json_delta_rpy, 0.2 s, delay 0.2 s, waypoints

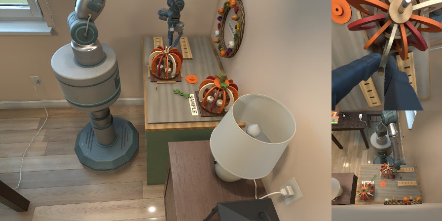R 496 162 987, -1 -1 -100, -87 49 0, 13. Base. Camera 321 -987 1755, 10 63 -77, 99 -8 6

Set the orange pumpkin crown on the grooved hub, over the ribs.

{"arm": {"position": {"x": 14.0, "y": -14.9, "z": 48.8}, "rotation": {"roll": 0.7, "pitch": 0.5, "yaw": 0.1}}, "base": {"forward": 0.8, "left": 0.0, "turn_left": 0.0}}
